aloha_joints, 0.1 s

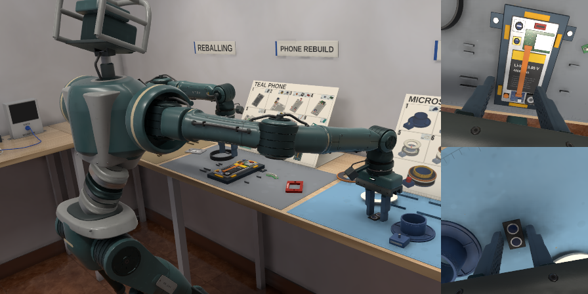R joints 76 76 -88 61 -87 78 -5, 420 -621 834, 0 1 -100, 19 98 1, 34. L joints 88 4 -90 89 -92 90 80, 408 -64 905, 0 0 -100, -7 -100 0, 57. Torso joints 348. Base. Camera -542 -1112 1380, 63 72 -31, 73 -67 -8
[1.541, 0.075, -1.570, 1.551, -1.599, 1.571, 1.404, 0.52, 1.325, 1.326, -1.531, 1.061, -1.518, 1.368, -0.082, 0.31, 0.348, 0.000, 0.000, 0.000]

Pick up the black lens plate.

[1.541, 0.074, -1.570, 1.549, -1.600, 1.569, 1.403, 0.82, 1.319, 1.323, -1.532, 1.054, -1.510, 1.363, -0.089, 0.31, 0.348, 0.000, 0.000, 0.000]
